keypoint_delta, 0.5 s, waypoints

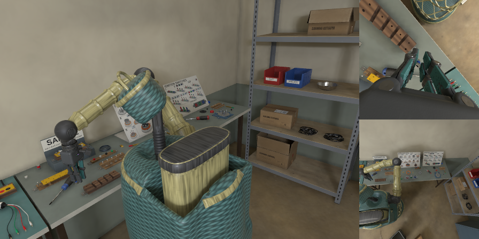R -495 622 874, -1 100 -1, -24 -1 -97, 14. Base. Camera 735, -2 39 92, 100 6 0

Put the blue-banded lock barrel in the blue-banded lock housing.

R630475643500500496504500505 B500500500
